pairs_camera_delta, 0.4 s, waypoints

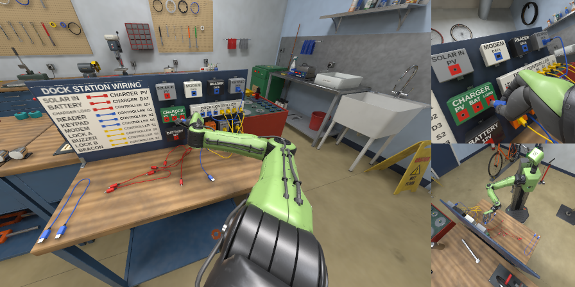R -146 -107 713, -64 2 77, 52 -73 44, 1, tips 18 38 123, 16 61 125, 7 45 63, -10 44 55. Base. Head -60 36. Camera 545, 0 -81 -58

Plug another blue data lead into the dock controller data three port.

position x=+2 y=+0 z=+0 rotation rx=-0.1 ry=+0.1 rz=+0.2 grip=-1 thumb thumb_x=+0 thumb_y=+17 thumb_z=-7 index index_x=+4 index_y=-22 index_z=-9 middle middle_x=+0 middle_y=+1 middle_z=-2 ring ring_x=+0 ring_y=+0 ring_z=-1 | base forward=+0 left=+0 turn_left=+0.0
